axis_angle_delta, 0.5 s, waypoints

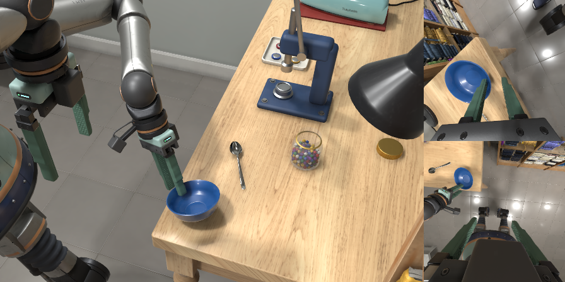R 347 8 325, 0 0 -100, 0 -100 0, 80. L 406 215 26, 35 -17 -92, -82 42 -39, 32. Camera 680 -347 792, -23 66 -71, 94 33 0

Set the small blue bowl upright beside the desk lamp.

right position: 0.0 0.0 0.0
left position: 1.3 -0.7 0.1; rotation: -0.95 -0.18 -0.24 0.1; gripper: 3.2
